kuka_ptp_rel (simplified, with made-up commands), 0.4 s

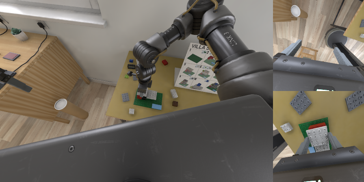R joints 96 13 -115 124 -66 -8 -48, 384 -112 82, 0 0 -100, 91 -41 0, 63. L joints 147 59 -130 128 -83 28 132, 383 406 321, 0 0 -100, -33 -94 0, 110. Torso joints 752. Camera 112 -14 628, 45 -10 -89, -21 -98 0

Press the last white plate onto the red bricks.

R: PTP_REL {A1 -1.07, A2 -0.02, A3 -0.51, A4 -0.99, A5 0.28, A6 -0.88, A7 -0.97}
R: GRIP(48.0)
L: PTP_REL {A1 0.00, A2 -0.06, A3 0.03, A4 0.03, A5 0.02, A6 0.03, A7 0.08}
